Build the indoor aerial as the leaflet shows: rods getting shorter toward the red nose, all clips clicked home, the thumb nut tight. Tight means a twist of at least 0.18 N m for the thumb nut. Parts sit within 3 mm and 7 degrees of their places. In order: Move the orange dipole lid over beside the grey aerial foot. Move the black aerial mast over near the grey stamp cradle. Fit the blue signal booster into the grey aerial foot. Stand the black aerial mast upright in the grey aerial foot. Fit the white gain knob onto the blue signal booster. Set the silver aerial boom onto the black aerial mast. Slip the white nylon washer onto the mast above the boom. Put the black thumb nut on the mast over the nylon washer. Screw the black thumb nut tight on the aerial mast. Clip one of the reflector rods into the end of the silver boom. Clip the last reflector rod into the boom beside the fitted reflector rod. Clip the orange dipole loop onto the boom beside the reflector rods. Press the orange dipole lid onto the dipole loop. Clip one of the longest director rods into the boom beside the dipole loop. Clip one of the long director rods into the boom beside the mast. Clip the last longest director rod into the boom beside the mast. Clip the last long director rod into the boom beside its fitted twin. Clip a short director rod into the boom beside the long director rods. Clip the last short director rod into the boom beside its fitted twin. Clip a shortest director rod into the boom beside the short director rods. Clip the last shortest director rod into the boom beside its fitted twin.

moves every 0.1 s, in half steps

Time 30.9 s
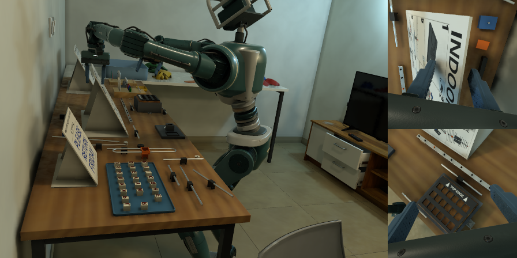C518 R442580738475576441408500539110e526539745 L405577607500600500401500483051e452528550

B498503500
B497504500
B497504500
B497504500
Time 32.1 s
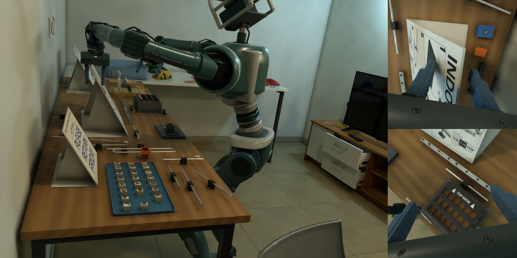C518 R444580732475576441408500539110e527539739 L406577601500600500401500483051e454528544

B497504500
B497503500
B497503500
B498503500
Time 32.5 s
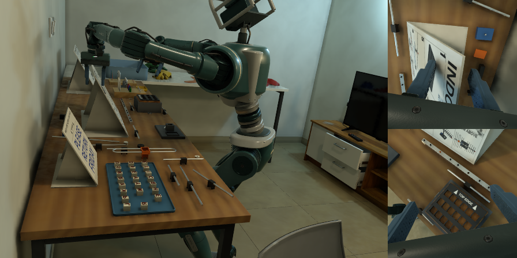C518 R445580730475576441408500539110e528539737 L407577599500600500401500483051e454528542

B498503500
hold
B499501500
hold
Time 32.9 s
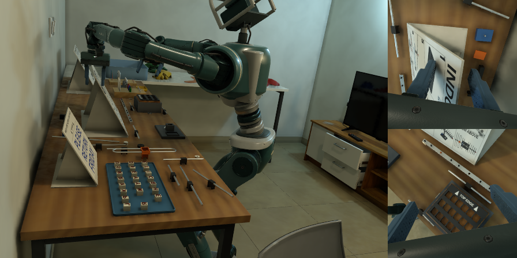C518 R445580729475576441408500539110e528539736 L407577598500600500401500483051e455528541

B499501500
hold
hold
hold
